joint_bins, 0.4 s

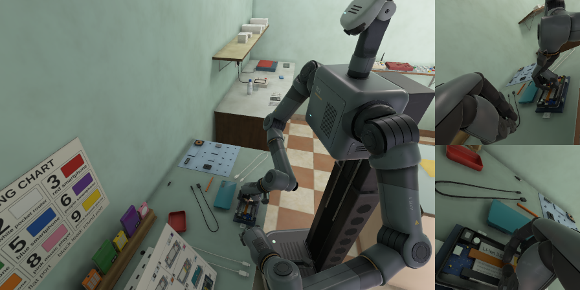R joints 26 16 -85 96 -4 -103 123, 376 22 845, -1 -1 -100, 81 -58 0, 0, tips 18 35 108, 24 53 109, 6 44 75, -13 40 67. L joints -12 35 12 90 -81 84 93, 408 284 980, 7 -43 -90, -34 84 -43, 0, tips 16 -41 123, 24 -52 125, 6 -51 124, -13 -52 121. Torso joints 797. Base. Camera 530 687 1687, -3 -80 -60, -100 6 -3

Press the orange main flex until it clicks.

128 123 128 119 128 130 130 1 128 132 128 128 127 127 128 128 128 128 128 128 128 128 128 127 128 128 128 0 128 128 128 128 128 128 128 128 128 128 128 128 128 128 128 128
